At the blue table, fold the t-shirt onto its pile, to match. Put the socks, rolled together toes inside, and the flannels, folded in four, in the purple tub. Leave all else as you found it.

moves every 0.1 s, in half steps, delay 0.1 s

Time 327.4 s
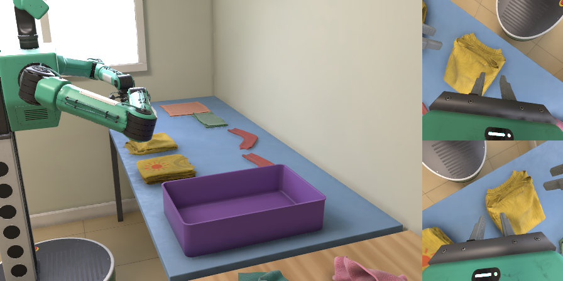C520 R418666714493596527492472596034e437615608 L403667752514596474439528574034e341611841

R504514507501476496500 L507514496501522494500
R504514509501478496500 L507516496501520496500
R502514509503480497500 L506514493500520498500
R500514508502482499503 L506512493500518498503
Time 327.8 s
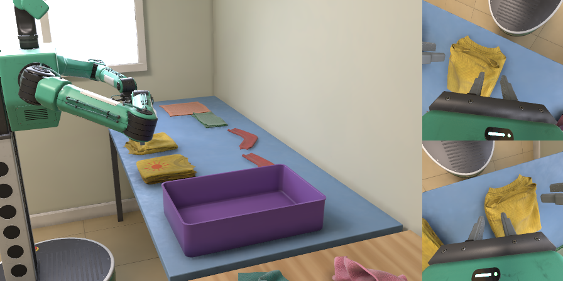C520 R420670716490596527474471592038e437616610 L405670751512596473453529583038e343612840

R501512506500484498500 L505512495501516496500
R501510506500486498500 L503510495500514498500
R501504502500492498500 L501504496500508498500
R500500500 L500500498
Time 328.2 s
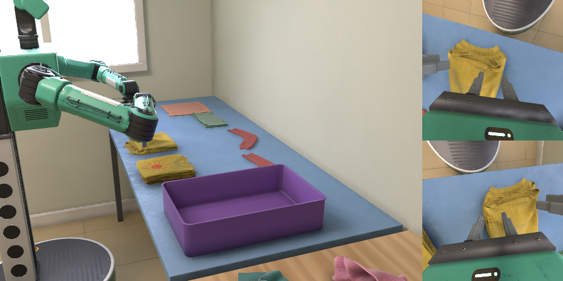C520 R420673718488596526463471588041e437616612 L406673750511596472463530588041e344613839

hold
hold
R500506498 L498506500
R500514498 L498514500
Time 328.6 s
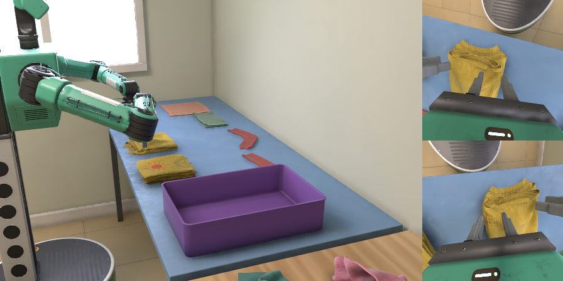C520 R420673718489596526463471588041e437617612 L406673750511596473464530588041e344613839

R500522498 L500520500
R500524498 L500522500
R500524498 L500524502
R500524498 L500524502
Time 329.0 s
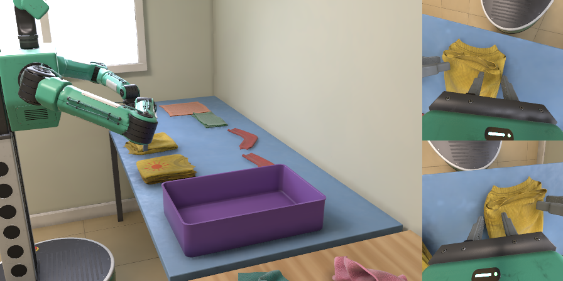C520 R421678717489596526463471588041e436619612 L407679750511596472464530588041e344616839

R500522498 L500522502
R500516498 L498516500
R499508498 L498508500
hold
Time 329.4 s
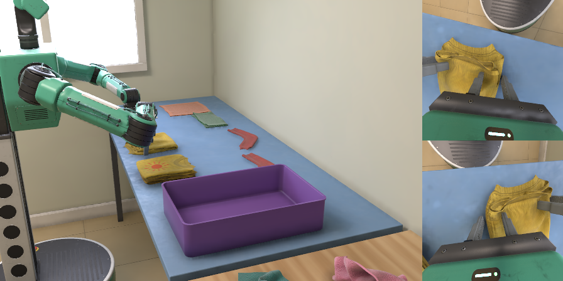C520 R421682717488596526463471588042e436621611 L407683751511595472464530588041e343617838

hold
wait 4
R500500500
R498502500 L499500498
R498504501 L499504498
